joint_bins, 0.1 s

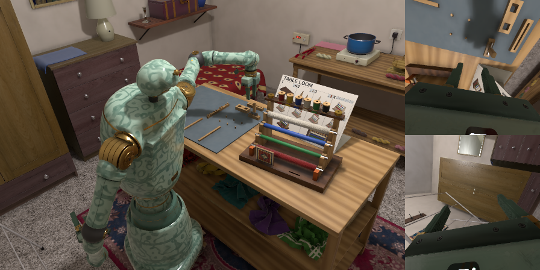R joints 3 35 -107 49 -83 107 -146, -229 -271 667, -79 45 41, -14 52 -85, 110. L joints 76 112 -62 101 136 -106 8, 318 604 968, 5 -3 -100, 31 95 -1, 44. Torso joints 229. Base. Camera 798 -874 1767, -40 73 -56, 90 44 -7

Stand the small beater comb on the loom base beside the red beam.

128 128 128 128 128 128 128 255 128 124 122 117 122 133 117 101 128 128 128 128
